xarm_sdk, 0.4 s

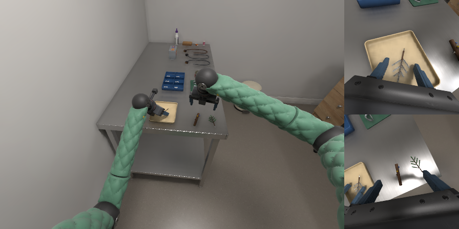R 738 -176 128, 32 -13 -94, -36 -93 0, 110. L 811 43 23, 50 -44 -74, -67 -75 0, 66. Camera 145 -4 632, 72 -1 -69, -2 -100 0
right.set_servo_cartesian([738.2, -176.2, 128.1, 179.9, -20.4, -21.3])
right.set_gripper_position(850)
left.set_servo_cartesian([811.5, 42.5, 23.4, -179.7, -42.0, -42.0])
left.set_gripper_position(508)

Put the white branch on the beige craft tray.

right.set_servo_cartesian([738.1, -176.2, 128.2, 179.9, -20.4, -21.3])
left.set_servo_cartesian([798.2, 54.7, 44.0, -179.7, -42.1, -42.0])
